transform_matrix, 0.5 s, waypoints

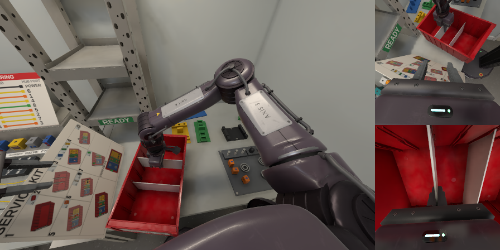R 455 -39 72, 0 0 -100, -88 48 0, 3. L 422 261 308, 22 -60 -77, -97 -7 -23, 50. Base. Head -24 45. Camera 130 -31 648, 64 -29 -71, -41 -91 0
right matrix: -0.477 -0.879 -0.002 0.455 -0.879 0.477 -0.002 -0.039 0.002 0.001 -1.000 0.072; gripper: 0.003
left matrix: -0.086 -0.972 0.219 0.422 -0.794 -0.066 -0.604 0.261 0.602 -0.226 -0.766 0.308; gripper: 0.050
base: 0.000 0.000 0.000
head: -0.425 0.786

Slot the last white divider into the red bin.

right matrix: -0.477 -0.879 0.001 0.454 -0.879 0.477 0.000 -0.039 0.000 -0.001 -1.000 0.036; gripper: 0.000
left matrix: -0.087 -0.972 0.219 0.422 -0.794 -0.065 -0.604 0.261 0.602 -0.226 -0.766 0.308
head: -0.422 0.786
